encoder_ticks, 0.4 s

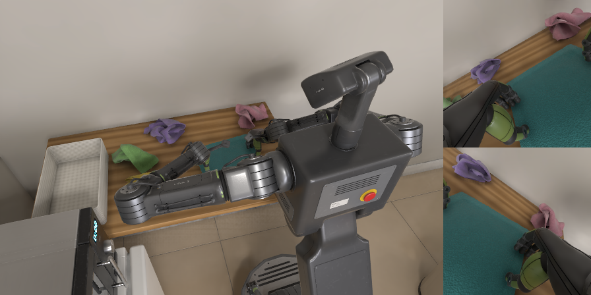R joints 64 11 -88 111 25 -92 96, 407 81 921, 3 15 -99, 100 3 3, 46, tips 15 16 124, 21 78 125, 4 77 125, -13 78 122, -27 80 109. L joints 46 82 -70 131 36 -50 72, 397 284 922, 4 -15 -99, -100 -4 -3, 47, tips 15 -16 124, 21 -78 125, 4 -78 125, -12 -79 122, -28 -80 109. Torso joints 467. Base. Camera -444 442 1863, 68 -19 -71, -29 -95 -3
2773,2172,1046,3316,2333,997,3144,46,15,16,124,21,78,125,4,77,125,-13,78,122,-27,80,109,2572,2980,1251,3544,2453,1478,2868,47,15,-16,124,21,-78,125,4,-78,125,-12,-79,122,-28,-80,109,467,0,0,2048

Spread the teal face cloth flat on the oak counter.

2768,2173,1041,3312,2327,1004,3145,47,16,16,125,21,78,125,4,78,126,-13,78,122,-27,80,109,2564,2975,1247,3539,2439,1482,2875,47,15,-16,124,21,-78,125,4,-77,125,-12,-79,122,-27,-80,109,466,0,0,2048
